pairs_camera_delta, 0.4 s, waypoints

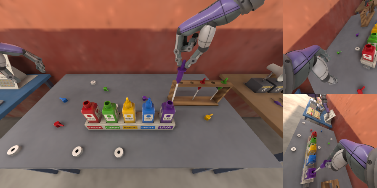R 123 -92 275, 0 70 71, -87 -35 35, 0, tips 16 35 124, 16 56 125, 7 45 63, -10 43 55. L -436 -79 368, 0 71 71, -50 61 -61, 65, tips 15 -7 125, 21 -86 126, 4 -87 126, -12 -86 121. Base. Head 0 45. Camera 492, 0 -71 -71

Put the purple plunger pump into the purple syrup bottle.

R: position x=+0 y=+75 z=+79 rotation rx=+0.8 ry=-1.7 rz=+1.7 grip=+1 thumb thumb_x=+1 thumb_y=+13 thumb_z=-4 index index_x=+2 index_y=-13 index_z=-5 middle middle_x=+0 middle_y=+0 middle_z=+0 ring ring_x=+0 ring_y=+0 ring_z=+0 | L: grip=+1 index index_x=+0 index_y=-1 index_z=+0 middle middle_x=+0 middle_y=-1 middle_z=+0 ring ring_x=+0 ring_y=+0 ring_z=+0 | base forward=+0 left=+0 turn_left=+0.0
